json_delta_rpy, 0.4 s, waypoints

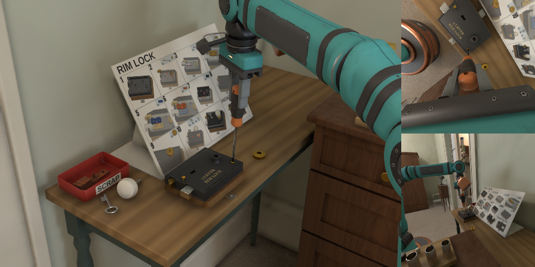R 714 6 221, 0 0 -100, 100 6 0, 31. Base. Camera -200 497 725, 79 -35 -50, -40 -92 1

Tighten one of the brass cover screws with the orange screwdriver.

{"arm": {"position": {"x": -3.0, "y": 2.2, "z": -2.2}, "rotation": {"roll": 0.0, "pitch": 0.0, "yaw": -40.5}, "grip": 0.00}, "base": {"forward": 0.1, "left": -0.2, "turn_left": 0.0}}
